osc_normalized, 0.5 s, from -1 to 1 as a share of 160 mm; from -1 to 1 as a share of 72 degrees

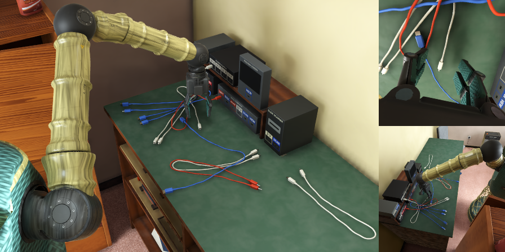R 739 -471 882, -11 -2 -99, 19 -98 0, 66. Base. Camera -583 -614 1862, 78 11 -62, 11 -99 -3

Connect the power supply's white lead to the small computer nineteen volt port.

[0.012, -0.003, -0.245, -0.004, 0.005, 0.043, 0.64, 0.000, 0.000, 0.000]
